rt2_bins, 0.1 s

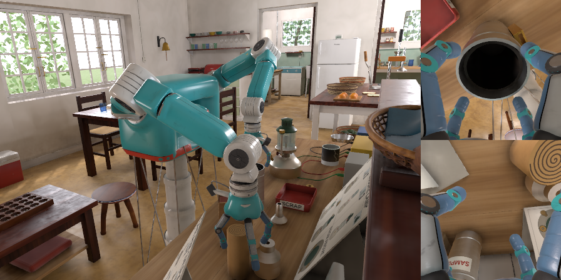R 553 -421 168, 0 0 -100, 76 65 0, 76, tips 0 -45 123, 95 0 110, 0 45 123, -95 0 110. L 372 7 176, 1 0 -100, 26 -97 0, 89, tips 0 51 123, 51 0 123, 0 -51 123, -51 0 123. Base. Camera 813 -929 587, -53 79 -29, 84 55 -4

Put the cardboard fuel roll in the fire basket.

0 122 136 129 128 128 149 101 128 128 128 128 128 128 128 128 128 128 128 128 128 129 141 128 128 128 74 128 128 128 128 128 128 128 128 128 128 128 128 128 128 128
